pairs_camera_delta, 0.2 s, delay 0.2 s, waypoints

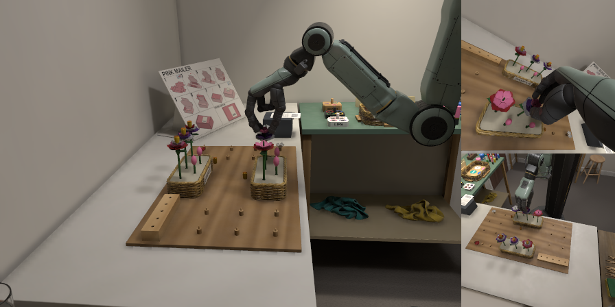R 94 -74 1092, 1 94 35, -90 -14 41, 20, tips 20 38 149, 31 78 150, 9 76 150, -14 49 75. Base. Camera 1261, -4 -94 -34

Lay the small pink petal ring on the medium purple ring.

position x=+0 y=+5 z=+2 rotation rx=+0.0 ry=+0.2 rz=+0.2 grip=-15 thumb thumb_x=+0 thumb_y=+3 thumb_z=-1 index index_x=+0 index_y=+0 index_z=+0 middle middle_x=+0 middle_y=-1 middle_z=-1 ring ring_x=+0 ring_y=+0 ring_z=+1 | base forward=+0 left=+0 turn_left=+0.0
